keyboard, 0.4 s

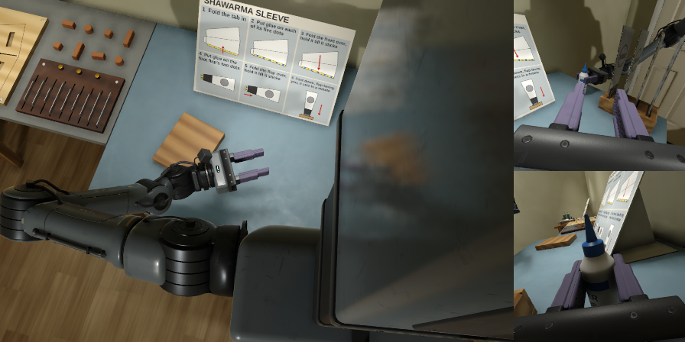R 317 1241 573, -90 -3 43, 43 0 90, 39. L 7 1116 439, 97 2 25, 25 0 -97, 40. Base. Camera 2091, 0 94 35, 100 0 0

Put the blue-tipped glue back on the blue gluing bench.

R> r2 z40
